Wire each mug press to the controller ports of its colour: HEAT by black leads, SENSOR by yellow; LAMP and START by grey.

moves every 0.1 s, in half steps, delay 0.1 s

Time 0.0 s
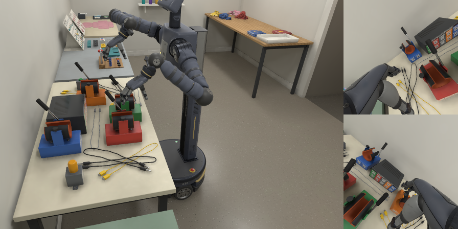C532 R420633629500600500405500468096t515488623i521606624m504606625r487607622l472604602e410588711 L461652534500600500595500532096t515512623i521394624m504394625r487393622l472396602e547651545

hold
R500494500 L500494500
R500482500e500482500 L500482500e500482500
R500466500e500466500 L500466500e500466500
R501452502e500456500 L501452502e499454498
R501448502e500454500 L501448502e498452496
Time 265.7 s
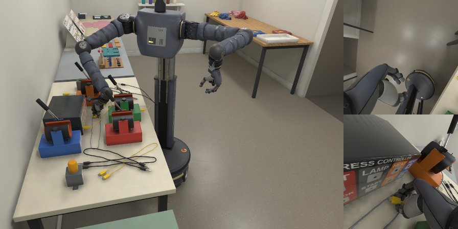C532 R387725611492599493437500577014t513532624i524563626m506561624r490541562l479539556e371623637 L550645560445574539421438507027t515474624i524432626m506432625r490460566l478461560e603590608

Rt502494500l500500503
Ri499501500m500506502l500500501
Rt501496500m500506502
Rt500500501i500501500m500504502
Rt500511498i500496499m500498500r500500498l500501499
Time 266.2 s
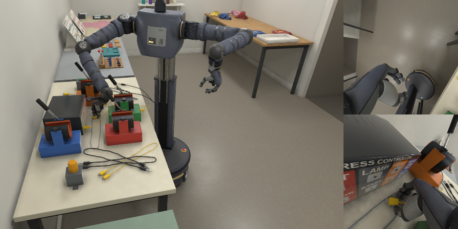C532 R387725611492599493437500577024t516526624i523566625m506564624r490540566l479539559e371623637 L550645560445574539421438507027t515474624i524432626m506432625r490460566l478461560e603590608

Rt501521494i499492497m500493498r500500497l501500497
Rt502526491i499489497m500489496l501500497
R503502503t501514495i499493498m500493498r500500497l501501497
R507498506t499498502i500500501m500500501r500500497l501501497
R506500504t499490504i501504502m500504503
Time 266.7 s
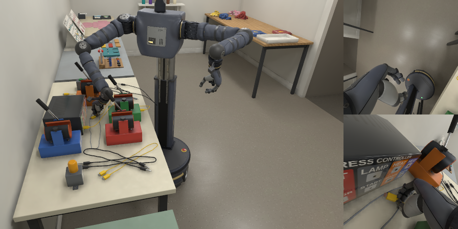C532 R387725611492599493437500577000t516544620i523559623m506558622r490540562l479540556e371624637 L549645560445574539421438507027t515474624i524432626m506432625r490460566l478461560e603590608

Rm500503502r500500497l500500498
Ri501502501m500502502r499501499
Rt500500501i500499500m500500501r499501501l500500501
R500504500t500507498i499496499m500498500l500500502
Rt501509498i499495499m500497500
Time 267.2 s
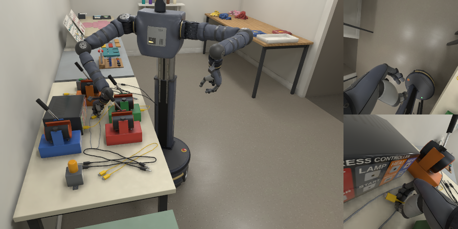C532 R388725612492599493437500577010t515535624i524562625m506559624r490541560l479540554e371623637 L550645560445574539421438507027t515474624i524432626m506432625r490460566l478461560e603590608

Rt501509497i499495499m500496499
R502504499t501507498
Rt501507497i500496499m500496499r500500499l500500499
Rt501508497i500496499m499496499
Rt501509497i500495499m499495499r500501499
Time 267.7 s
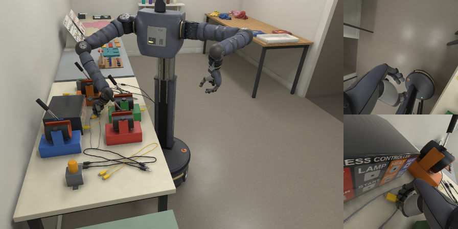C532 R388725612492599494437500577001t516541622i523558624m506556623r490541561l478540555e371624637 L550645560445574539421438507027t515474624i524432626m506432625r490460566l478461560e603590608

Rt501510496i499495498m499495499r500501499
Rt502512496i499494498m500494499l501500499
Rt502513495i499493498m500494498r500500499
Rt502514494m500493497
Rt502516493i499492497m499492497r500501499l500501499
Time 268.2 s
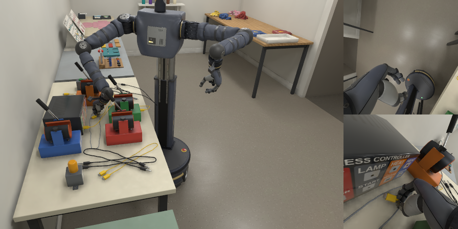C532 R388725612492599494437500577000t515542622i523557625m506555623r490541559l479540554e371624637 L550645560445574539421438507027t515474624i524432626m506432625r490460566l478461560e603590608

Rt502517493i499491497r500501499
Rt503518493m499492497r500501499
Rt502514494i499494497m500494497
R502502499t501501499i499502499m500503500r500500502l501499502
R502500499t501487502i500510501m501511502r500497504l500499503
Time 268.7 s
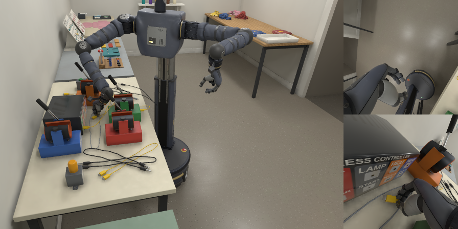C532 R388725612492599494437500577000t515542623i523557624m506555623r490542558l478541553e371624637 L550645560445574539421438507027t515474624i524432626m506432625r490460566l478461560e603590608

R500498500t500483502i500512501m500513502r500499504l501498506
R497490499t500482502i501511501m500514502l500499504
R495482498t500491500i500505500m500511501r500500502l501499503
R493476494t500497500i500501500m500503500r500500502
R491474493t500501500m500499500r500500502l500500501
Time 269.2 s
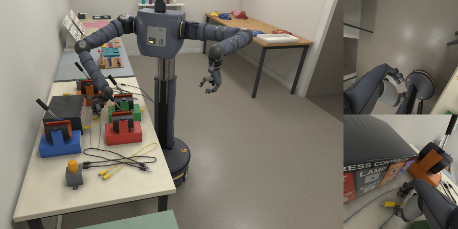C532 R387721611492599493437500577032t515524624i523570625m506572625r490541564l479539559e370621637 L550645560445574539421438507027t515474624i524432626m506432625r490460566l478461560e603590608

R493480494m500497500r500500502
hold
hold
hold
hold
R499500492499488498500
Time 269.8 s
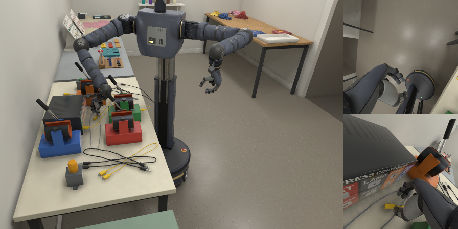C532 R386719610492599493437500577029t515525624i523569625m506569625r490541566l478539560e369620638 L550645560445574539421438507027t515474624i524432626m506432625r490460566l478461560e603590608

R498502486499474498500t500506499i500498500m500497500l501500499
R499504483498470496500t500501500i500499500m500499500l501500500
R501506482498470496500t500507498i500497499m500497499r500500499l500500499
R499510483497472497500t500498500i501500500m500501500r500500501l500500501
R499516487497476499500
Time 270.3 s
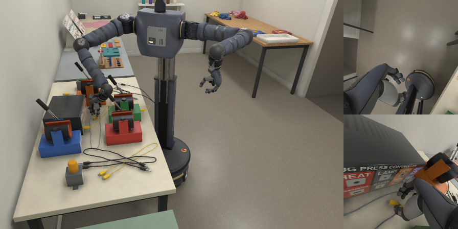C532 R386720606497599490419503559022t515530623i524567625m506567625r490541565l479539559e369619637 L550645560445574539421438507027t515474624i524432626m506432625r490460566l478461560e603590608

R499522494i500501501r500500501
R499522498500496500500t500498501
R501514502l500500499
hold
R500502500
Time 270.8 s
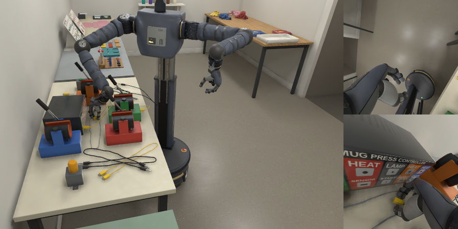C532 R386724605497599490416503554027t515526624i524568626m506568625r490541566l479539560e370621636 L550645560445574539421438507027t515474624i524432626m506432625r490460566l478461560e603590608

Rt500505500i500495500m500497501
R500502500t500506500i500494500m500496501
Ri500494500
Rt500505500i500494500m500495500
Rt500505500i500494500m500495500
Rt500505500i500495500
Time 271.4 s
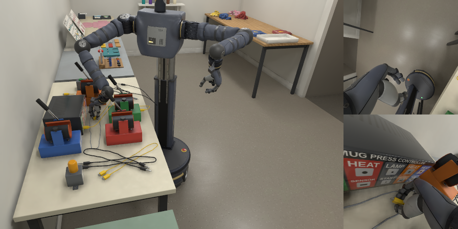C532 R386724605497599490416503554015t515532625i524561626m506563625r490541566l478539559e371621636 L550645560445574539421438507027t515474624i524432626m506432625r490460566l478461560e603590608

Rt500505500m500496501
Rt500505498i499496498m500499499
Rt501517493i498490496m500494497r500500497l500500498
Rt503527488i497486494m499489494l501500497
Rt504529487i497485494m499488494r500500497
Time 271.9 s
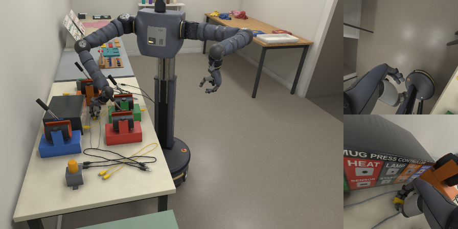C532 R386724605497599490416503554007t515536624i524557625m506560624r490541565l478539558e371621636 L550645560445574539421438507027t515474624i524432626m506432625r490460566l478461560e603590608

Rt504529487i497484493m499487494r500500497l501501497
Rr500500497
Rr500500497l500501498
Rr500500497l500500498
hold
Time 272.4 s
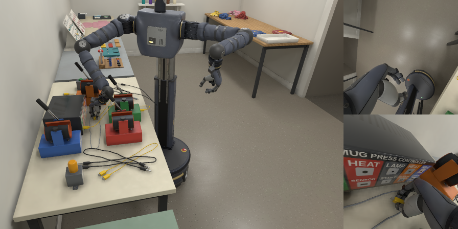C532 R386724605497599490416503554006t515537624i524557625m506559624r490540560l479540554e371621636 L550645560445574539421438507027t515474624i524432626m506432625r490460566l478461560e603590608

Rr500501497l500501498
hold
hold
R501480497r499501499l500501499
R502458490500502500500
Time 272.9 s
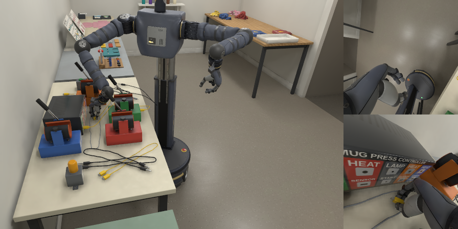C532 R386724605497599490416503554006t515537624i524557625m506559624r490541557l479541552e371621636 L550645560445574539421438507027t515474624i524432626m506432625r490460566l478461560e603590608

R504444470501508502500
R509438455502514504500r500501499
R512430458502514504500
R511422476502512504500
R508414503501510502500e486450502
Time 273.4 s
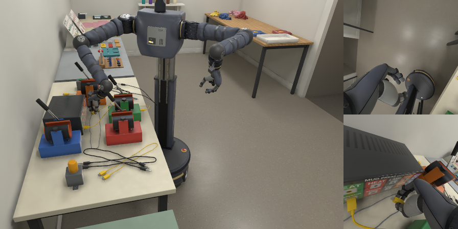C532 R388707597494599491421501561006t515537624i524557625m506559624r490543556l478542551e371614633 L550645560445574539421438507027t515474624i524432626m506432625r490460566l478461560e603590608

R504410524
R503410536
R503412542502502499500
R502414545
R503416547
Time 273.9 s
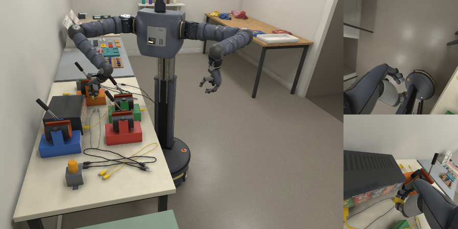C532 R389683604494599492423501564006t515537624i524557625m506559624r490543556l478542551e364600639 L549645560445574539421438507027t515474624i524432626m506432625r490460566l478461560e603590608

R504418549e475456539
R504418550e484442533
R504418550e486440534
R507418551e486442539
R507422551e491442539
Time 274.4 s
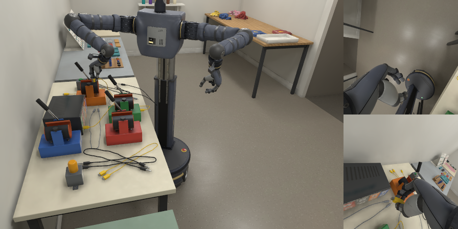C532 R390661618494599491423501564006t515537624i524557625m506559624r490543556l478542551e357587649 L550645560445574539421438507027t515474624i524432626m506432625r490460566l478461560e603590608

R505428548e493454538
R503442538t505529487i496484493e495462533
R502464525500500500500e499468522
R500502509496502495500e494486520
R497534497491506489500
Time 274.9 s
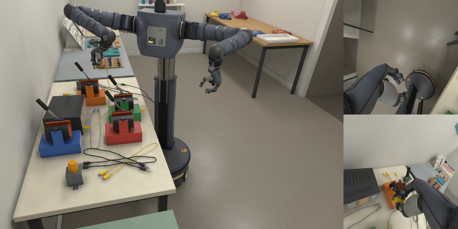C532 R391646628494599491423501564006t515537624i522557625m506559624r490543556l478542551e355575659 L550645560445574539421438507027t515474624i524432626m506432625r490460566l478461560e603590608

R493556490486508482500
R493566488483508481500
R493568488482508479500
R493568488480508480500
R495568489480508480500e483548542
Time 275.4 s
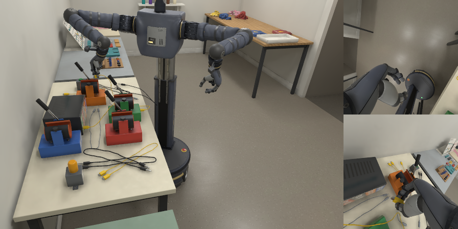C532 R390664624511596475431525568006t515537624i522557625m505558624r490543556l478542551e350585668 L549645560445574539421438507027t515474624i524432626m506432625r490460566l478461560e603590608

R495568489480508480500e485554546
R493566488479510483500
R493568490479510483500
R493568490479508483500
R493568490479508483500
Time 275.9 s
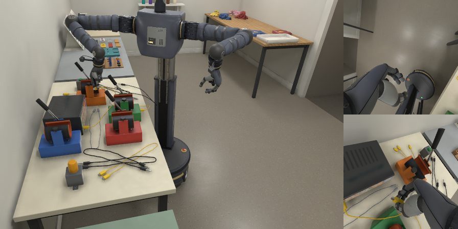C532 R390681620522588458442546567006t515537624i522557625m505558624r490543556l478542551e348594676 L549645560445574539421438507027t515474624i524432626m506432625r490460566l478461560e603590608

R495568489479508483500e499534529
R495568489479510483500e498530525
R493570490478510484500e501524513
R495570489478508484500
R495568489478508485500
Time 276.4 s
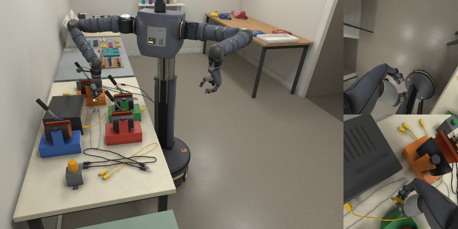C532 R388699616531574440456567560006t515537624i522557625m505558624r490543556l478542551e347602682 L549645560445574539421438507027t515474624i524432626m506432625r490460566l478461560e603590608

R494568487481508486500
R493568488482508488500t504528487
R491568489484506489500
R489560490488504492500
R489548490
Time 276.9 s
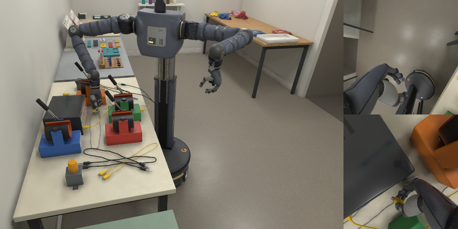C532 R386717613534559427468581550006t515537624i522557625m505558624r490543556l478542551e349610680 L550645560445574539421438507027t515474624i524432626m506432625r490460566l478461560e603590608

R494528496
hold
R500502500t502529486m500491495
hold
R500500500
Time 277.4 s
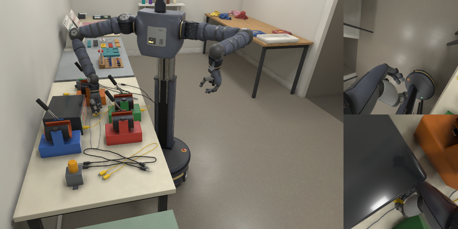C532 R385722611535557426469582549006t516536624i522557625m506557623r490543556l478542551e350614678 L550645560445574539422438507027t515474624i524432626m506432625r490460566l478461560e603590608

hold
hold
hold
R497502499t501525489i499485494m500492496
R497502499499502498500t500511497i500494498m500497499
R497500499t500499500i500501500m500501500
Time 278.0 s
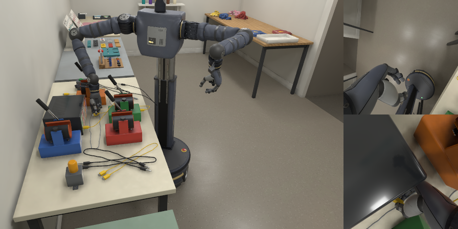C532 R386722611535557426469582549006t516536624i523557625m506557624r490543556l478542551e350614678 L550645560445574539421438507027t515474624i524432626m506432625r490460566l478461560e603590608

R497496499t500499500i499502500m500502500
R497494499t500498499i499504500m500504500
R500494500501500502500t500497499i499504500m500504500
R502492499512500508500t500491500i500509500m500510501r500499502l500498502
R504488498522500515500t500493500i501507500m500512501r500498506l500499503
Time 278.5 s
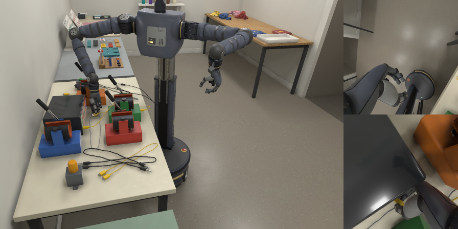C532 R385721611534558426469581550015t516532624i521562625m506561624r490543556l478542551e349614678 L549645560445574539421438507027t515474624i524432626m506432625r490460566l478461560e603590608

R506486499529498518500i502505500m500509501l501498506
R508488499533500521500m500501501r500499503
R507488497533500521500r500500502l500500503
R506488498533500521500r500500502l500500502
R506488498534500522500l500500502e522492430
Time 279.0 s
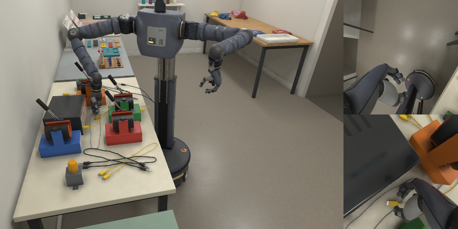C532 R386718612522581446457558569028t516526624i523568626m506569625r490541562l478540557e351612667 L550645560445574539421438507027t515474624i524432626m506432625r490460566l478461560e603590608

R507488497534500522500r500500502
R507488497533500521500r500500502
R507490497533500521500
R507490497533500521500
R506490498533500521500r500500501
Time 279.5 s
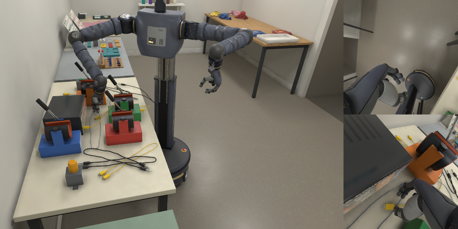C532 R387716612504596474448524582028t515525624i523568626m506569625r490541565l478539559e359612649 L550645560445574539421438507027t515474624i524432626m506432625r490460566l478461560e603590608

R506492498529502518500
R506494498524500516500
R504498500513500510500
hold
hold
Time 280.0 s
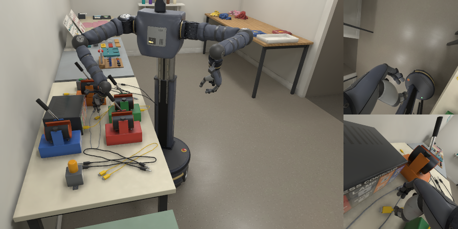C532 R388714613491599494447500585028t515525624i523568626m506569625r490540566l478540559e368614636 L550645560445574539421438507027t515474624i524432626m506432625r490460566l478461560e603590608

hold
hold
hold
R500504491503488497500t500502501i500498500m500497500
R499510483505476496500t500505499i500496499m500496499r500500499
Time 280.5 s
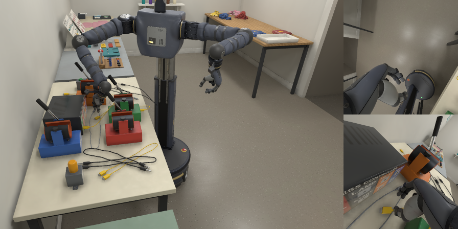C532 R388714613491599494446501584028t515525624i523568626m506569625r490540566l478540559e368614636 L550645560445574539421438507027t515474624i524432626m506432625r490460566l478461560e603590608

R499516478505468496500t500501501i500498500m500498500r500499500
R501518478505464496500t500507498i500496499m500496498r500500499
R502522480505466496500t501515496i499492498m500492497r500500497l501500498
R503524486505472496500t499499500i500501500m500501500r500500501l501500500e507522501
R499524494503484497500t499494502r500500501e503526507
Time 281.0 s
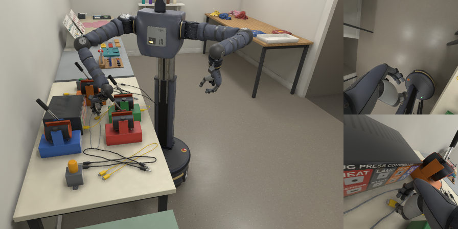C532 R388719607497600497424500565009t516537622i523560624m506561623r490540564l479540558e372616633 L550645560445574539421438507027t515474624i524432626m506432625r490460566l478461560e603590608

R498524501
R493516505
R489508509
R491508508
R493512505t500506500i500497501m500497501
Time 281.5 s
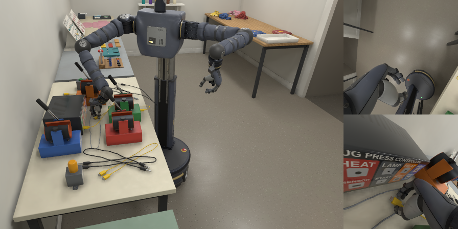C532 R387724608498600498421500561023t515528625i523566625m506566625r490540566l479539559e372620635 L550645560445574539421438507027t515474624i524432626m506432625r490460566l478461560e603589608

R496510502i500496501m500496501
Rt501507500i500495500m500495500
Rt501507500i500493500m500495500
Rt501502499i500497499m500495499
Rt501508498i499496499m500497499
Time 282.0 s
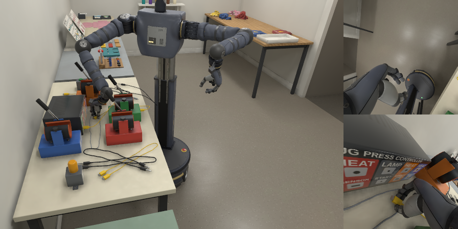C532 R387724608498600497421500561015t514531626i524561627m506561626r490540566l479539559e372621635 L550645560445574539422438507027t515474624i524432626m506432625r490460566l478461560e603589608

Rt502521492i498491496m500493496r500500498l500500498
Rt504532487i498486495m499489494r500500497
R499506503501500502500t504534485i498484494m499487493l500500497
Rt504532486r500500497
Rr500500497l501500498
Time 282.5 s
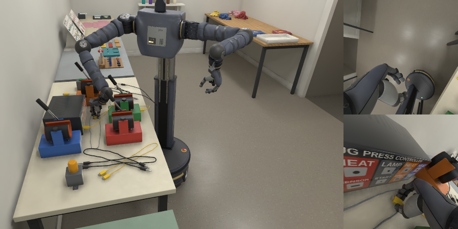C532 R387725608498600497421500561012t514533624i524560626m506560625r490540563l479540557e372621635 L550645560445574539422438507027t515474624i524432626m506432625r490460566l478461560e603589608

Rl501501498
Rr500500497l500501498
R498502501
R498488501r500501497l500500498
R497472499
R498462486498506501500t505531486l500501498
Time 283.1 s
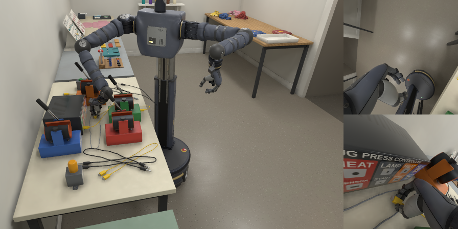C532 R386722608498600498421500561012t514533624i524560626m506561625r490541558l479540553e371619635 L549645560445574539421438507027t515474624i524432626m506432625r490460566l478461560e603589608

R500462474496512502500
R506466463495522504500r499501499
R512472458496528506500
R514478466496526506500
R513486479495518504500i496484493r500501499l500500499
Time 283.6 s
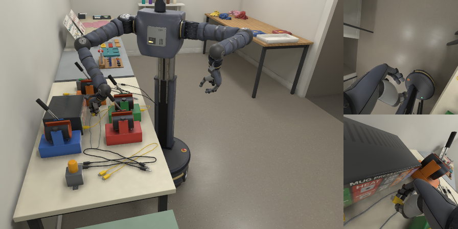C532 R388714600494600495433500574012t514534624i524560626m506561625r490542557l478542552e372617633 L550645560445574539421438507027t515474624i524432626m506432625r490460566l478461560e603589608

R508492492496510502500
hold
R498500501
hold
hold
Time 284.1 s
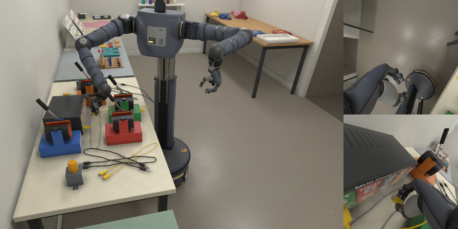C532 R389713598492599494438500578012t514534624i522561625m505561625r490542556l478542551e374617631 L549645560445574539421438507027t515474624i524432626m506432625r490460566l478461560e603589608

hold
hold
R487494501502516499500
R476492495502534499500
R479502476501544497500
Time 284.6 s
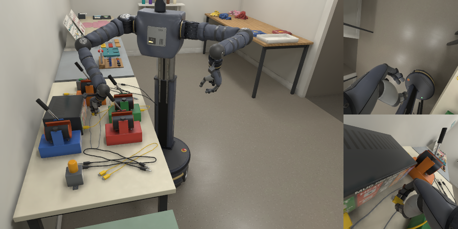C532 R387712598492600495444500583012t514534624i522561625m505561625r490542556l478542551e374617631 L550645560445574539421438507027t515474624i524432626m506432625r490460566l478461560e603589608

R490514456501546497500
R501522441501542497500
R503526437499532498500
R496522451500522500500
R486512467500514500500
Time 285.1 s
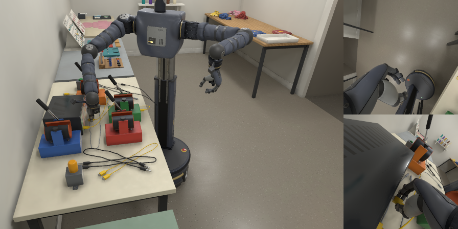C532 R386717585493600499477500597012t514534624i522561625m505561625r490542556l478542551e384624626 L550645560445574539421438507027t515474624i524432626m506432625r490460566l478461560e603589608

R486504482
R493502494
hold
hold
R497500499
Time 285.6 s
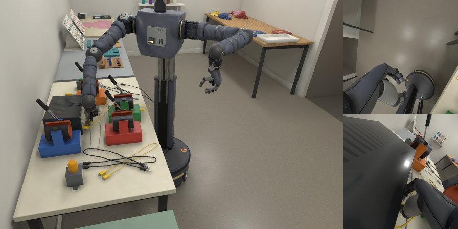C532 R384718582493600499481500598012t514534624i522561625m505561625r490542556l478542551e391627623 L549645560445574539421438507027t515474624i524432626m506432625r490460566l478461560e603589608

R493500499t504530487m500486493r500501500
R490500498
R490498498
R490498498
R487500495
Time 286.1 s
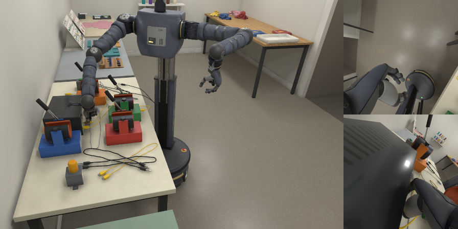C532 R382718582493600499481500598012t512534624i522560625m506561625r490543556l478542551e391628623 L550645560445574539421438507027t515474624i524432626m506432625r490460566l478461560e603589608

R486500493
R482500493
R478500490t508529488m499484493
R477500488
R473500488t508530487m500485493
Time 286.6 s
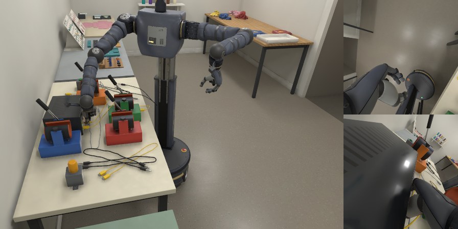C532 R381718581494600500481499598012t510535624i522561625m505562625r490543556l478542551e393629622 L550645561445574539422438507027t515474624i524432626m506432625r490460566l478461560e603589608

R470502487
hold
hold
R488502497
R495502498
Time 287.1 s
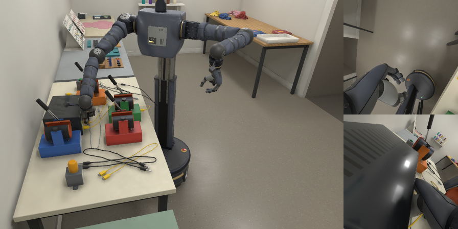C532 R380718581493600499481499598011t507536623i522563626m507563626r490543556l478542551e395629621 L550645561445574539422438507027t515474624i524432626m506432625r490460566l478461560e603589608

R495502498
hold
hold
R503500501
R509500505
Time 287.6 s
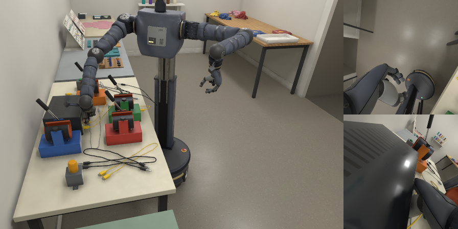C532 R380718581493600499481500598011t508536623i522562626m507563626r490543556l478542551e393629622 L550645560445574539422438507027t515474624i524432626m506432625r490460566l478461560e603589608

R509502505
hold
hold
hold
hold
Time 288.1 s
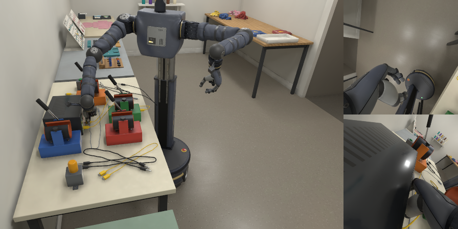C532 R381718582493600499481500598011t508536623i522562625m508563625r490543556l478542551e391628623 L550645560445574539421438507027t515474624i524432626m506432625r490460566l478461560e603589608

R500500500t509529487i499483494
hold
hold
R503498501
R507500501
